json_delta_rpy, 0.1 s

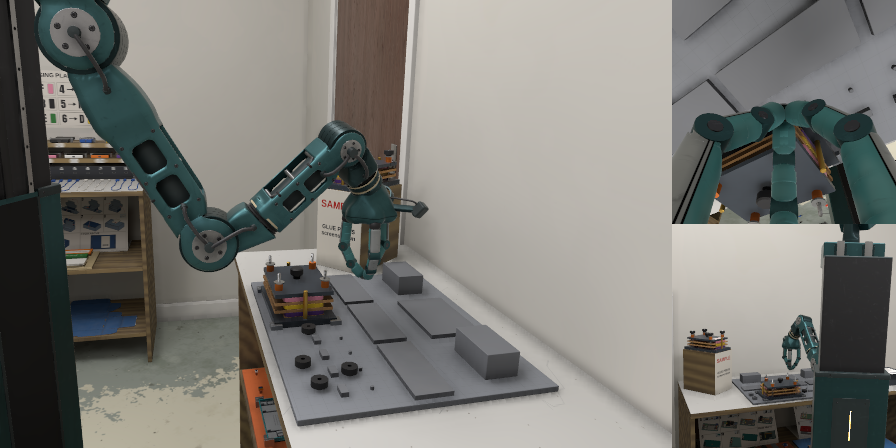R 474 205 114, 1 1 -100, -61 -79 -1, 3, tips 0 -8 153, 8 5 153, -11 6 154. Base. Camera 567 -718 425, -16 96 -24, 98 17 3

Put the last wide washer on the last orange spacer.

{"arm": {"position": {"x": -16.9, "y": 15.2, "z": 3.0}, "rotation": {"roll": -0.1, "pitch": 0.2, "yaw": 3.0}, "grip": 0.00}}
